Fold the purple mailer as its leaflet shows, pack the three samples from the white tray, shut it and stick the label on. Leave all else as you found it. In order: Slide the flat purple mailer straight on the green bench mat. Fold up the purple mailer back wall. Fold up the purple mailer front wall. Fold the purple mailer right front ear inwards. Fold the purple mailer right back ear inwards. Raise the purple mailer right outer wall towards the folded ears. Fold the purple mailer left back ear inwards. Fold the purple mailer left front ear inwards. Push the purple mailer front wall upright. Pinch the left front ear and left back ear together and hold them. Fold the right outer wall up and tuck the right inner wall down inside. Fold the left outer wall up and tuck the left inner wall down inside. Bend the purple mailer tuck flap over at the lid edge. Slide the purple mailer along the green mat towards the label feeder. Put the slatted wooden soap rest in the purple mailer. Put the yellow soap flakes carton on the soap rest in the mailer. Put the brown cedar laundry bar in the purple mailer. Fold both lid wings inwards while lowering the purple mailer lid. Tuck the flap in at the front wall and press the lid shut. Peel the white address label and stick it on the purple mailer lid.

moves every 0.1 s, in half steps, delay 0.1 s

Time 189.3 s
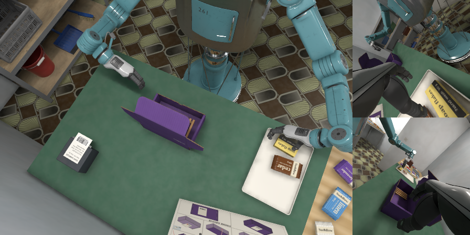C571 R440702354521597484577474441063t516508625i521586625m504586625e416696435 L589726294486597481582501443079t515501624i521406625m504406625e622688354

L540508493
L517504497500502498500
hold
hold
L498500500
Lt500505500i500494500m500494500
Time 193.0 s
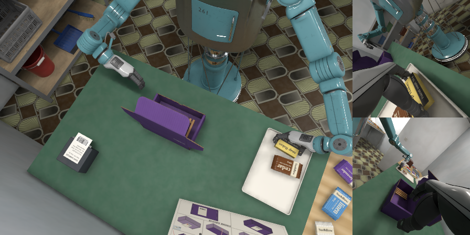C571 R440702354521597484577474441063t516508625i521586625m504586625e416696435 L597741292487597482582500442092t515508624i521397625m504404625e619689353

Lt500488502i500504501m500502500
Li500503501m500503500
hold
Lm500505500
Lt500493501i500505501
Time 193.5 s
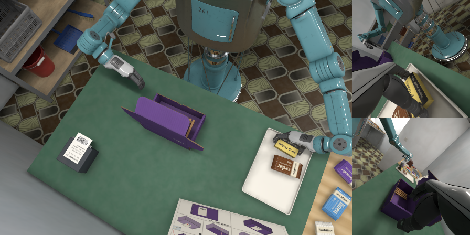C571 R440702354521597484577474441063t516508625i521586625m504586625e416696435 L597741292487597482582500442088t515504625i521399626m504402625e620689353

hold
hold
hold
L500488500
L500468500
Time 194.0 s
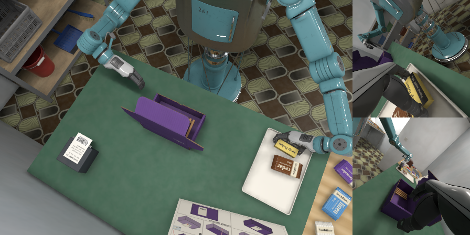C571 R440702354521597484577474441063t516508625i521586625m504586625e416696435 L597741293487597482582500442087t515504625i521401626m504403625e619689353

L500448500
L500436500t500491501i500504501m500506500
L492426500500496500500
L479420504500488500500
L464438507500478500500e530490516
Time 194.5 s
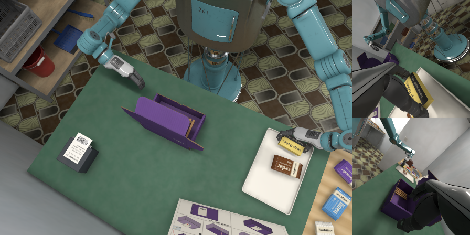C571 R440702354521597484577474441063t516508625i521586625m504586625e416696435 L596726292488597481583500444087t516504625i521401626m504403625e623686353

L449466509500468500500e530498522
L439486511502464502500
L437492512502462502500
L439494511500462502500
L439496511500462502500
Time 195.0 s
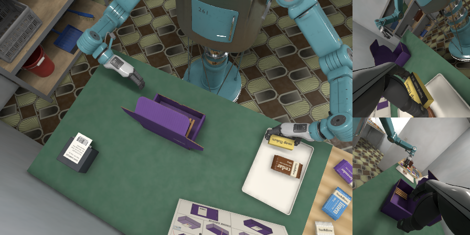C571 R440702354521597484577474441063t516508625i521586625m504586625e416696435 L582718295494597479596499471087t516504625i521401626m504403625e629687359

L437496510500462502500
L437496510500462500500
L437494510500462500500
L439494511500462502500
L439496509500462502500
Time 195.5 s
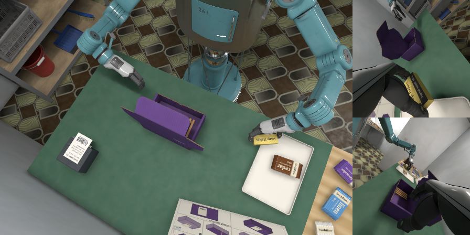C571 R440702354521597484577474441063t516508625i521586625m504586625e416696435 L565717298502597477600499506087t516504625i521401626m504403625e628691361

L439496509500462502500
L437494510502462502500
L437492510502462500500t499492501i501503501
L437494510500462500500
L437494508500462502500
